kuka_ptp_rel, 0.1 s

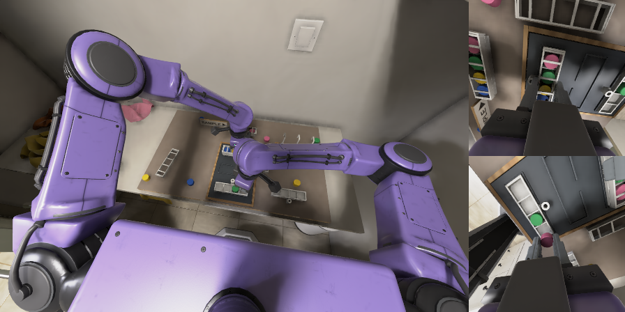R joints 81 24 88 122 -64 -110 63, 322 -2 86, 0 0 -100, 95 -32 0, 26. L joints 123 4 36 94 -32 -53 -22, 488 51 57, 0 0 -100, -100 2 0, 35. Torso joints 779. Base. Head 9 59. Camera 115 11 629, 51 8 -86, 15 -99 0

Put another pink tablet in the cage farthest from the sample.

R: PTP_REL {A1 0.27, A2 -0.59, A3 -0.27, A4 -0.13, A5 0.16, A6 -0.22, A7 0.24}
R: GRIP(22.9)
L: PTP_REL {A1 0.08, A2 0.07, A3 0.01, A4 0.08, A5 0.01, A6 -0.02, A7 -0.01}
L: GRIP(29.1)
